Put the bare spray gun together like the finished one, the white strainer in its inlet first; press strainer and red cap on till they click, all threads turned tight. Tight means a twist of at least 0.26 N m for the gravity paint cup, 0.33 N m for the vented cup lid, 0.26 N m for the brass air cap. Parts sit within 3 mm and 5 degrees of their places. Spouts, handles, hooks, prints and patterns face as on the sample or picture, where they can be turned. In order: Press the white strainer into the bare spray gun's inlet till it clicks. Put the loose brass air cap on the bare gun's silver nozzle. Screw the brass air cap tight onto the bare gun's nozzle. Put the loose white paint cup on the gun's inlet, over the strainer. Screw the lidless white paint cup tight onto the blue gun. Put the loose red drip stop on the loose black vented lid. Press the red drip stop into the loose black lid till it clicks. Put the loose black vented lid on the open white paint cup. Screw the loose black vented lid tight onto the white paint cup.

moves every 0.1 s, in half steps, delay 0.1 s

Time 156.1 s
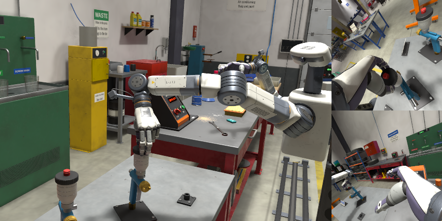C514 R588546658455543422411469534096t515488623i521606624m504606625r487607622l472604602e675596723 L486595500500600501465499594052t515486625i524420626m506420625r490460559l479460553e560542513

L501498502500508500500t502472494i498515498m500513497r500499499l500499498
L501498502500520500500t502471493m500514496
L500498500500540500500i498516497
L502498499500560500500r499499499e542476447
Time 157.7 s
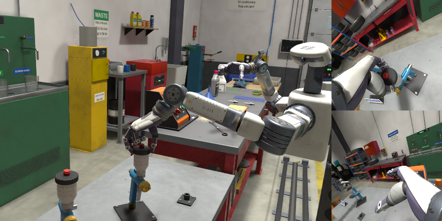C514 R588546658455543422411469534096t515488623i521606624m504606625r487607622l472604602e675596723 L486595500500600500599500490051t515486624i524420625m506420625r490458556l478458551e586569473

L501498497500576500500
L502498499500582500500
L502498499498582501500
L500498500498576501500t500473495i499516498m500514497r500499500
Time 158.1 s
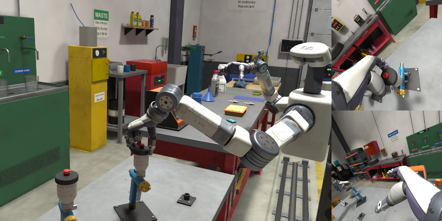C514 R587546658455543422411469534096t515488623i521606624m504606625r487607622l472604602e675596723 L486596500500600501577500436051t515486624i524420625m506420625r490458556l478458551e572586484

L501498502498560501500t500487498i499507499m500507499
L503498501500542500500t500501500i500499500m500499500r500501500
L502498499500522500500t501502500i500497500m500497500r500501500
L502498499500508500500t501504500i500496500m500496500
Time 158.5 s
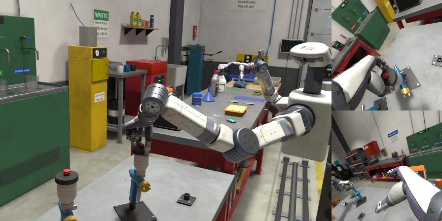C514 R587546658455543422411469534096t515488623i521606624m504606625r487607622l472604602e675596723 L486596500500600500549500413053t515487624i524419625m506419625r490457556l478458551e565584491

L502498499498496501500t501508500i500492500m500492500r500501502l500501502
L500498500500486500500t500507500i500495500r500501504l500501503
L499500498500470500500t500504500i500498500m500498500l501502506
L499502498500450500500t499500500r500501506l500501504
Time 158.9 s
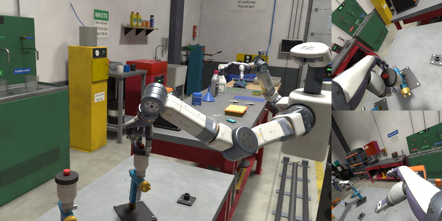C514 R588546658455543422411469534096t515488623i521606624m504606625r487607622l472604602e675596723 L486595500500600500552500414069t515495624i524412625m506411625r490459559l478459553e567585490

L501500497500428500500t500499500l500500502e571496430
L502498499500410500500r500500504l500500502e587456419
L501496504501402502500r500500502
L500498506501398502500r500500502
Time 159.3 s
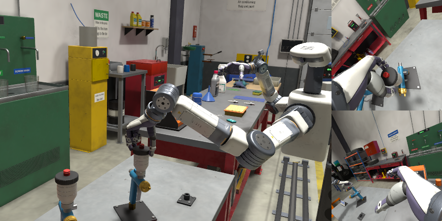C514 R587546658455543422411469534096t515488623i521606624m504606625r487607622l472604602e675596723 L486595499501600499584499446067t515494624i524412625m506412625r490460564l478460556e577582479

L498500505501396502500l501500502
L496502501500392500500
L496502500503390501500
L497500499501390502500l500501501
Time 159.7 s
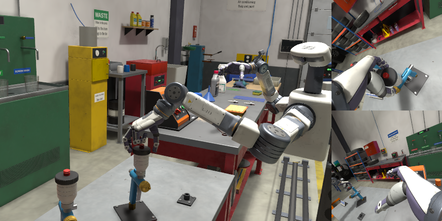C514 R588546658455543422411469534096t515488623i521606624m504606625r487607622l472604602e675596723 L487595500501600499599500515067t515494624i524412625m506412625r490460566l479460559e581579475

L500498500500406500500
L502496506499434498500
L501498504499456498500
L500500500499464498500
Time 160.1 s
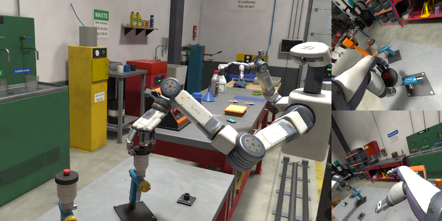C514 R588546658455543422411469534096t515488623i521606624m504606625r487607622l472604602e675596723 L486595500499600500568500574067t515494624i524412625m506412625r490460566l478461560e568590489

L499502498499466498500e479494523
L499500503499466498500e487476511
L499498503500466500500e495452498
L501498502500466500500e496440495
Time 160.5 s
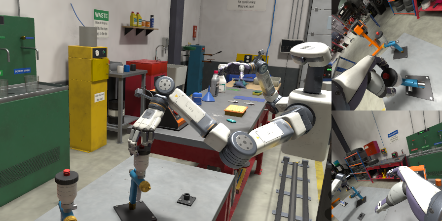C514 R588546658455543422411469534096t515488623i521606624m504606625r487607622l472604602e675596723 L486595500500600500550500586067t515494624i524412625m506412625r490460566l478461560e565588492

L501500497500468500500e498440494
Re503498501 L502502499500468500500e498440501
Re501502502 L499504498500468500500e496442506
L500502500499468498500e494446513
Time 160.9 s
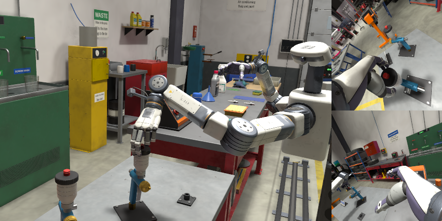C514 R588546658455543422411469534096t515488623i521606624m504606625r487607622l472604602e675596723 L486595500500600500525500597067t515494624i524412625m506412625r490460566l478461560e564573492

L500500500499468498500e492448518
L500500500500462500500e487442527
L500502500500452500500e483440539
L499498498500450500500t500488500i499511500m500511500e481444546
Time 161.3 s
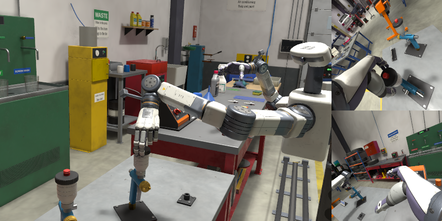C514 R588546658455543422411469534096t515488623i521606624m504606625r487607622l472604602e675595723 L486595500500600500500500600067t515494624i524412625m506412625r490460566l478461560e562561497

L501498497500462500500t500493500i499503500m500503500
Lt500497500i500503500m500503500e492482518
L500502500499504498500t500497500i500502500m500503499
L500500500500526500500t501485498i500509499m500509498r500499498l501499498
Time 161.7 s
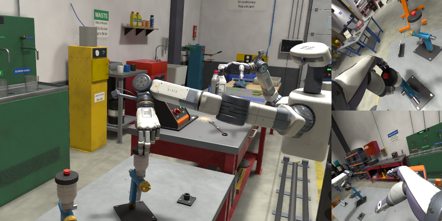C514 R587546658455543422411469534096t515488623i521606624m504606625r487607622l472604602e675595723 L486595500500600500478499598057t515488624i524417625m506417625r490460566l478461560e560557502

L500500500500548500500t502474496i499513499m500513498r500500497
L500500500500572500500t502472494i499515498m500514497l501500497
L502500499500594500500t502471494i499516498m500515497r500500497l501500497e556524423
L502500499500608500500r500500497
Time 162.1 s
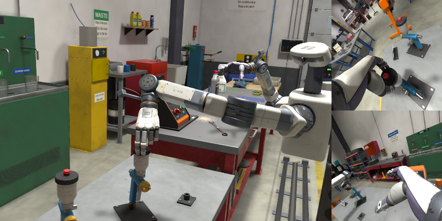C514 R588546658455543422411469534096t515488623i521606624m504606625r487607622l472604602e675595723 L486595500500600500509500600052t515486624i524419625m506420625r490460564l479461558e565559494

L500500500500614500500r500500497l500500498
L500500500500616500500i498516498r500500497l500500498
L500500500501614502500
L500502500501614502500r500499497l500499498
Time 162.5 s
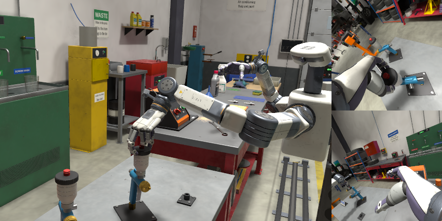C514 R588546658455543422411469534096t515488623i521606624m504606625r487607622l472604602e675595723 L486595500501600500577499564052t515486624i524419625m506420625r490460560l479461555e577568479

L500502500500612500500
L500500500500608500500
L500502500500610500500r500499499l500499498
L500500500500608500500
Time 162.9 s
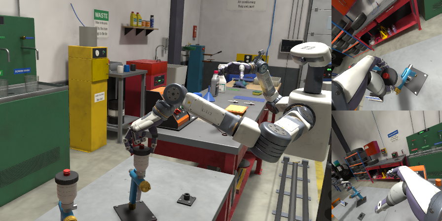C514 R588546658455543422411469534096t515488623i521606624m504606625r487607622l472604602e675595723 L486596500501600500598499481052t515486624i523419625m506420625r490459558l479460553e584574474

L503500501501596502500
L503500501501584502500t498471494r499499499e466464528
L503500503500570500500
L503498503500556500500t493471494r500499499l500499500
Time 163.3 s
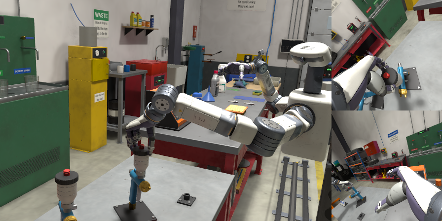C514 R587546658455543422411469534096t515488623i521606624m504606625r487607622l472604602e675595723 L486596500500600500572500431051t521486624i523419625m504421625r490458557l478459551e579570477

L505500507500544500500t487472493i500517497r500499499
L507500506500532500500t483472493
L506500504498520501500t480472493i501517498m504512497
Lt479472493
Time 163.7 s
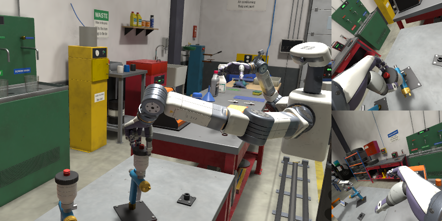C514 R588546658455543422411469534096t515488623i521606624m504606625r487607622l472604602e675595723 L486596500499600501549501413049t527484624i522419625m503422625r490457556l478458551e573565483

Lt478472492i502516498
L505500502499506498500
hold
Lt487474494i500512498m501513497
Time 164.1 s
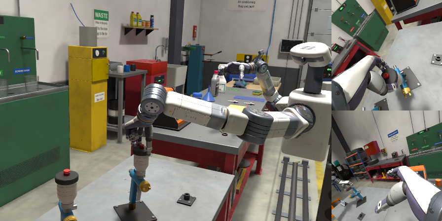C514 R588546658455543422411469534096t515488623i521606624m504606625r487607622l472604602e675595723 L486595500500600500548500412049t525485624i524421625m504421625r490457556l478458551e573565483

L499500498t493489499i500505500m501506499
Lt501500500i499499500m501500500
Lt500503500i499497500m501498500
Lt499505500i499495500m500496500
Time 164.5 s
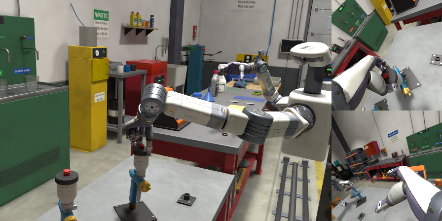C514 R588546658455543422411469534096t515488623i521606624m504606625r487607622l472604602e675595723 L486595500500600500547500412051t527486624i525420626m504421626r490457556l478458551e573565483

Lt494511500i500490500m501490500r500501502l500501501
Lt492509500i500492500m502490500r500502506l501502505
Lt492505500i500497500m502495500r500501505l501503505
Lt494500500m501500500r500501503l501502505
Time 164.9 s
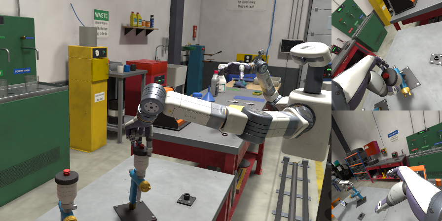C514 R588546658455543422411469534096t515488623i521606624m504606625r487607622l472604602e675595723 L486596500500600500546500411071t521496625i524410626m506410626r490459560l478460554e572565484

Lr500500502l500500503
L500498500t498499500r500500502l500500503
L502482499499500503500r500500502
L504458500498500507500t499500500r500500502
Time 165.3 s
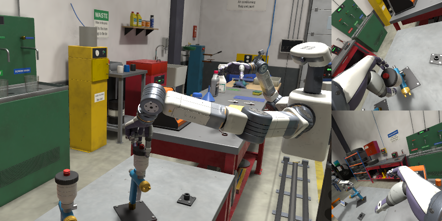C514 R588546658455543422411469534096t515488623i521606624m504606625r487607622l472604602e675595723 L486595500500600500546500411069t516495625i524411626m506411626r490459563l478461558e573565484

L523442504493500516500r500500502l501500501
L546438508489502526500r500500502
L559438507488500535500
L560440507490500536500r500501501
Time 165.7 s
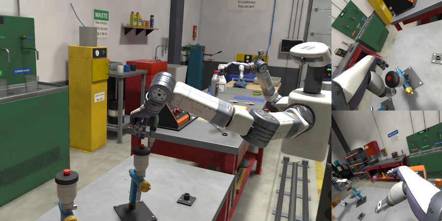C514 R587546658455543422411469534096t515488623i521606624m504606625r487607622l472604602e675595723 L490585501489599495545501411069t515495625i524411626m506411626r490459565l479461559e578567478

L554448507492500529500
L543460507495500519500
L526476505498500511500
L511490502500500504500
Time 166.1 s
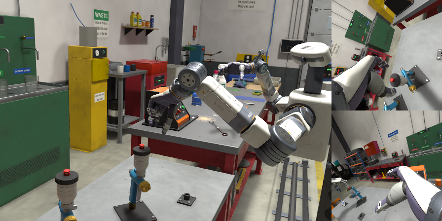C514 R588546658455543422411469534096t515488623i521606624m504606625r487607622l472604602e675595723 L501574502467594489545505411069t515495625i524411626m506411626r490460566l479461559e588578471

hold
hold
L498502501
hold
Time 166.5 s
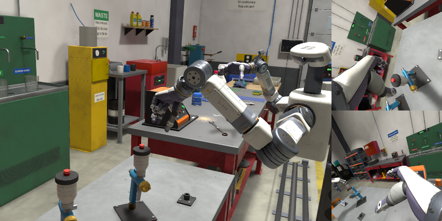C514 R588546658455543422411469534096t515488623i521606624m504606625r487607622l472604602e675595723 L502573502466594489545506411069t515495625i524411626m506411626r490460566l479461559e588578471

hold
L498502501
L499502503
hold
